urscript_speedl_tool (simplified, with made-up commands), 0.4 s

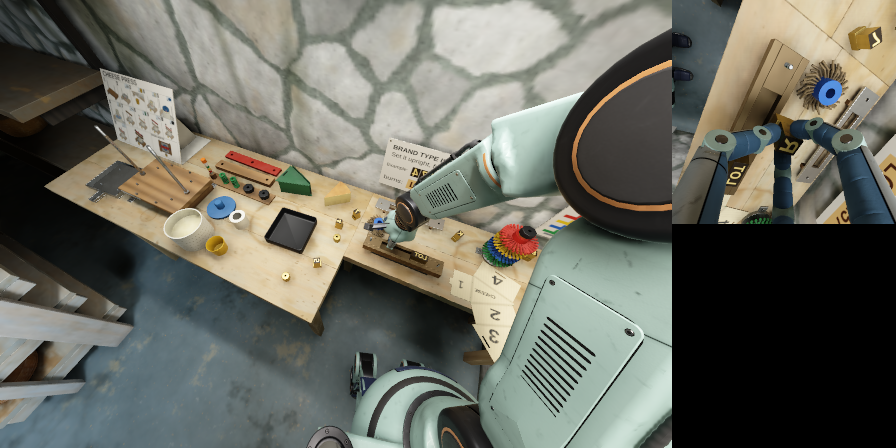R 178 606 347, 3 96 27, 43 -25 87, 14, tips 0 -12 145, 14 7 146, -16 7 146. Base. Camera 717, 0 84 54, 100 0 0

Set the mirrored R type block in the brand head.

speedl(in_tool([-0.055, -0.036, 0.026, -0.02, -0.01, 0.03]), a=5)
rq_move(255)
set_thumb([0.000, 0.000, 0.000])
set_index([0.000, 0.000, 0.000])
set_middle([0.000, 0.000, 0.000])
set_base([-0.001, -0.001, -0.001])
